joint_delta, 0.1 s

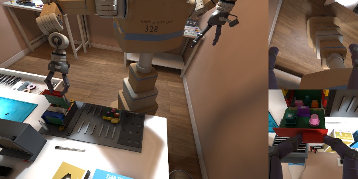R joints 102 135 -112 134 -54 -31 20, 184 -580 208, 46 -29 -84, 53 85 0, 32, tips 0 -25 146, 0 23 146. L joints 143 20 -103 119 -68 45 -78, 281 144 438, 0 0 -100, 0 -100 0, 126, tips 0 75 146, 0 -74 147. Torso joints 572. Base. Camera 682 -431 689, -61 33 -72, 38 92 11

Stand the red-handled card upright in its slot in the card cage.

R526521450484542487438485t500515495i500477492 B500500500
